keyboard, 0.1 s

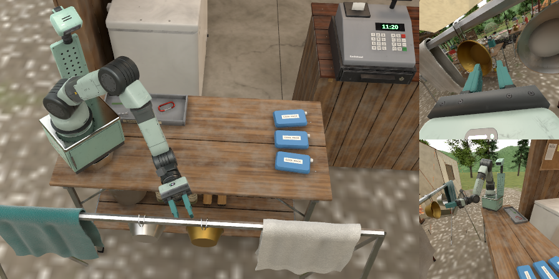R -75 1254 630, 33 1 -94, -93 19 -32, 34. Camera 1610, 0 80 60, 100 0 0

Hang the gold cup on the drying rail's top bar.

> a5 r6 w20 z40
